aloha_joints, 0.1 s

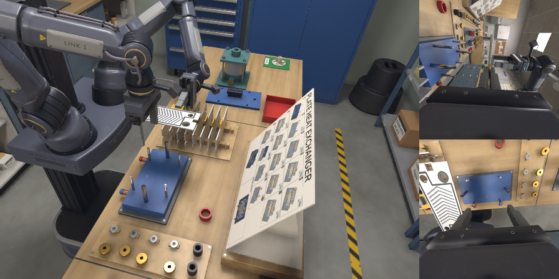R joints 3 7 16 104 -22 76 20, 386 -218 247, 0 -1 -100, 0 -100 1, 83. L joints 29 50 40 114 64 46 -55, 416 -48 210, 0 -100 0, 0 0 100, 3. Torso joints 482. Base. Camera 668 -753 756, -15 72 -67, 97 24 4
[0.501, 0.872, 0.705, 1.982, 1.118, 0.801, -0.961, 0.03, 0.045, 0.116, 0.272, 1.811, -0.391, 1.320, 0.341, 0.75, 0.482, 0.000, 0.000, 0.000]

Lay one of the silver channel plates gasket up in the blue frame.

[0.502, 0.874, 0.705, 1.983, 1.119, 0.802, -0.962, 0.00, -0.069, 0.181, 0.336, 1.812, -0.396, 1.323, 0.531, 0.83, 0.482, 0.000, 0.000, 0.000]
